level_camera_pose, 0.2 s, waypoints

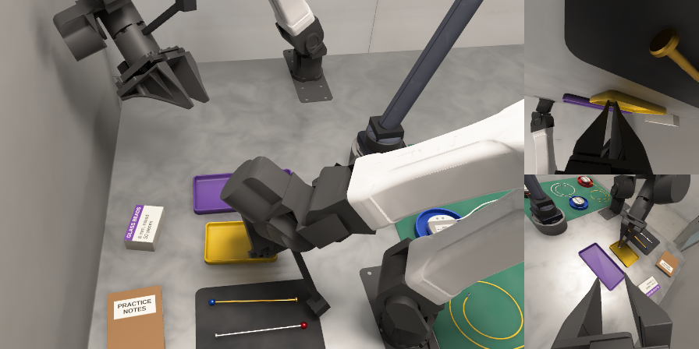R -102 476 618, 51 64 -57, -46 -36 -81, 40. L -2 618 456, -33 66 67, -89 1 -45, 9. Camera 635, 0 72 69, 100 0 0
R474619404551564443454464419040 L500654364467566567411501455009

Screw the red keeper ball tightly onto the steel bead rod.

R475619404 L500654364467566567411501455024
